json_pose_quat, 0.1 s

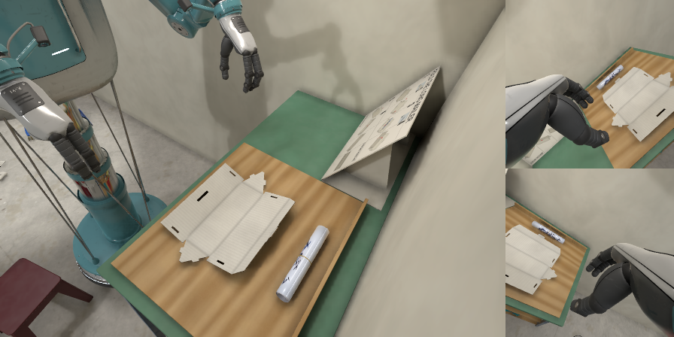R 461 -49 324, -1 12 -99, 100 6 0, 60, tips 15 9 124, 21 84 126, 4 84 125. L 430 328 312, 1 -13 -99, -100 -6 0, 60, tips 15 -9 124, 21 -84 126, 4 -84 125. Camera 897 -84 673, -47 49 -73, 69 72 4
{"right": {"position": [0.461, -0.049, 0.324], "rotation": [0.047, -0.683, -0.728, -0.040], "gripper": 0.060, "thumb": [0.015, 0.009, 0.124], "index": [0.021, 0.084, 0.126], "middle": [0.004, 0.084, 0.125]}, "left": {"position": [0.430, 0.328, 0.312], "rotation": [0.046, 0.727, -0.683, 0.049], "gripper": 0.060, "thumb": [0.015, -0.009, 0.124], "index": [0.021, -0.084, 0.126], "middle": [0.004, -0.084, 0.125]}}

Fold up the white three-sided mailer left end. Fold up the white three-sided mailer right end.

{"right": {"position": [0.494, -0.041, 0.321], "rotation": [0.076, -0.668, -0.737, -0.069], "gripper": 0.040, "thumb": [0.015, 0.020, 0.124], "index": [0.021, 0.073, 0.126], "middle": [0.004, 0.072, 0.125]}, "left": {"position": [0.451, 0.343, 0.312], "rotation": [0.070, 0.737, -0.668, 0.077], "gripper": 0.039, "thumb": [0.015, -0.020, 0.124], "index": [0.021, -0.073, 0.126], "middle": [0.004, -0.072, 0.125]}}
